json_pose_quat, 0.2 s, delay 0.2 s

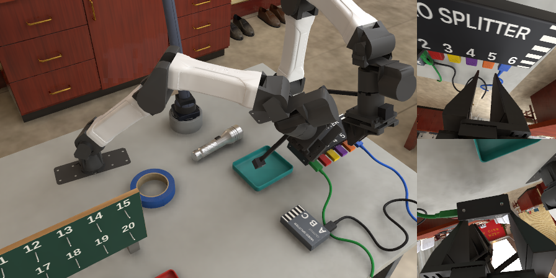R 328 193 111, -24 73 -64, -97 -19 16, 70. L 362 310 119, 29 3 -96, -18 98 -2, 26. Camera 891 -326 791, -68 30 -67, 41 91 0
{"right": {"position": [0.328, 0.193, 0.111], "rotation": [0.211, -0.677, 0.602, 0.368], "gripper": 0.070}, "left": {"position": [0.362, 0.310, 0.119], "rotation": [0.148, -0.093, 0.985, 0.003], "gripper": 0.026}}

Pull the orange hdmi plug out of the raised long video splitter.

{"right": {"position": [0.328, 0.193, 0.112], "gripper": 0.059}, "left": {"position": [0.358, 0.308, 0.100], "rotation": [0.151, -0.092, 0.984, 0.002]}}
